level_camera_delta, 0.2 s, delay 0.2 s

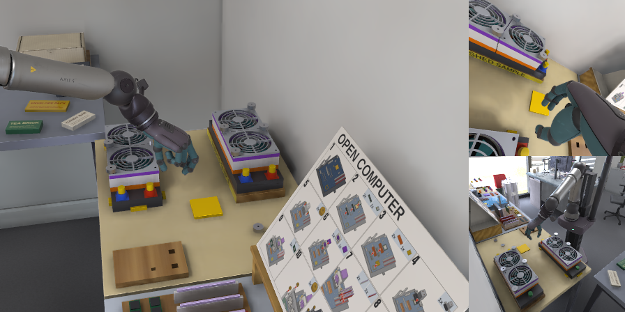R -125 741 1096, -1 100 0, 100 1 -6, 36, tips 15 21 124, 24 72 125, 6 72 125, -10 40 66, -21 39 60. Base. Camera 848, 1 54 84, 100 -2 0

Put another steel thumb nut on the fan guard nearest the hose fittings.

R593514433501489499499t500500500i500500500m500500500r500500500l500500500 B500500500
